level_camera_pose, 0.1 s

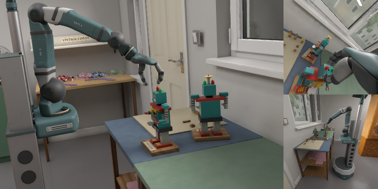R 24 262 1400, 13 99 -2, 98 -13 -16, 39, tips 15 20 124, 24 74 125, 6 75 125. Base. Camera 557, -2 22 98, 100 8 0
R506565600513599498598487484039t500500500i500500500m500500500 B500500500

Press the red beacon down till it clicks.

R505569601513599498598486485039
